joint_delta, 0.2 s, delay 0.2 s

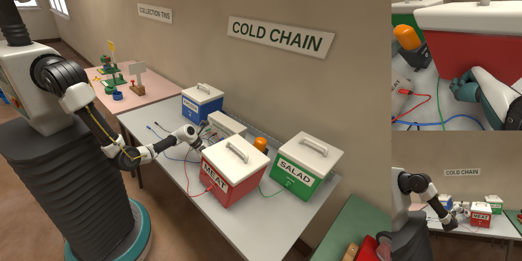R joints 3 25 79 -19 -68 134, 441 -525 43, 58 -14 -80, -38 -92 -11, 0, tips 35 65 102, 21 42 63, 6 40 63, -10 37 59, -22 38 55. Torso joints 447. Base. Camera -250 -831 771, 68 43 -60, 56 -83 4

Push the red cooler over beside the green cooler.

R499500501499499502500t500500500i500500500m500501500r500500500l499500500 B500499499
